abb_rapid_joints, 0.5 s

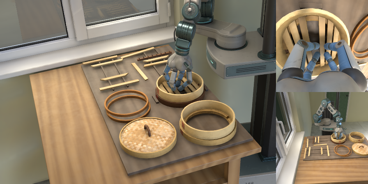R joints 48 -116 26 114 12 33 95, 371 214 62, 20 4 -98, 81 -56 15, 27, tips 0 -23 157, 22 0 156, 0 22 156, -21 0 157. Torso joints 581. Base. Camera 622 1754 1045, -4 -84 -54, -99 11 -8
MoveAbsJ [47.9,-116.2,25.9,114.1,12.0,32.7,95.1], vmax, fine, tool0;
g_MoveTo 26.8;
Set_thumb [0.0,-23.5,156.9];
Set_index [21.8,0.0,156.3];
Set_middle [0.0,22.3,156.1];
Set_ring [-21.4,0.0,156.5];
Set_torso [581.3];
Set_base [0.0,0.0,0.0];

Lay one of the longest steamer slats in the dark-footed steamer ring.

MoveAbsJ [47.9,-116.2,25.3,114.1,12.1,33.4,95.0], vmax, fine, tool0;
g_MoveTo 36.6;
Set_thumb [0.0,-28.1,157.9];
Set_index [28.1,0.0,157.8];
Set_middle [0.0,28.0,157.6];
Set_ring [-27.8,0.0,158.0];
